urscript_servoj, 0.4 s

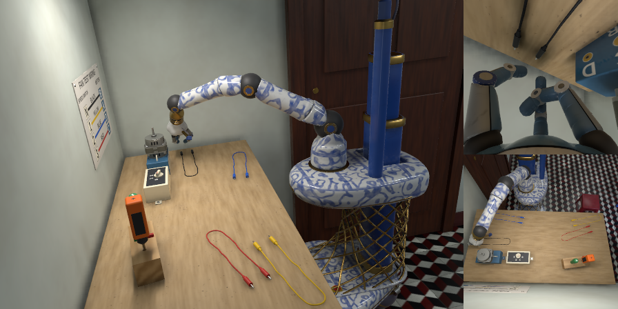R joints 13 53 -14 55 -19 57 -13, 656 -335 71, 9 -52 -85, 100 5 8, 20, tips 0 -33 141, -18 -10 95, 0 0 140. Torso joints 413. Base. Camera 600 1304 664, -11 -92 -39, -98 15 -10
servoj([0.2339, 0.9254, -0.2383, 0.9667, -0.3388, 0.9967, -0.2313])
rq_move(219)
set_thumb([0.000, -0.033, 0.141])
set_index([-0.018, -0.010, 0.095])
set_middle([0.000, 0.000, 0.140])
set_torso([0.413])
set_base([0.000, 0.000, 0.0000])

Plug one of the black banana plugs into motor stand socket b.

servoj([0.2526, 0.9964, -0.2339, 0.9237, -0.3364, 0.9619, -0.2325])
rq_move(220)
set_index([-0.018, -0.010, 0.096])
set_middle([0.001, -0.001, 0.140])
set_base([0.000, 0.000, 0.0001])
